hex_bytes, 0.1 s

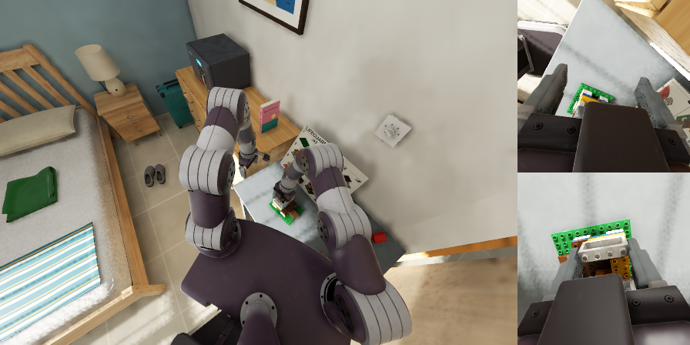R 109 834 348, -15 98 -14, -65 1 76, 63. L -47 733 485, 0 100 1, 51 -1 86, 94. Base. Camera 936, 0 85 53, 100 0 0

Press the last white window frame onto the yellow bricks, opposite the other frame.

800800800800800800700800800800800800800000800800800
